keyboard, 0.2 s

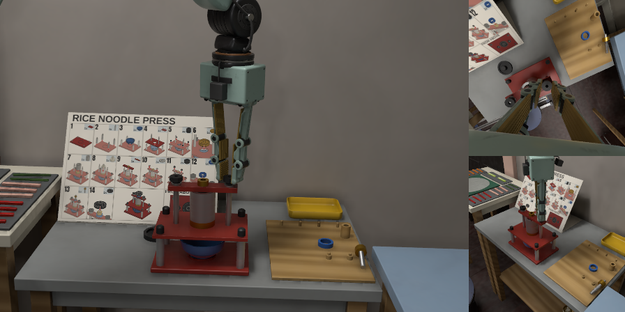R 4 421 1252, 0 100 0, 82 0 -57, 27. Camera 1406, 1 30 96, 100 -3 0

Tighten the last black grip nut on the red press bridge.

> x12
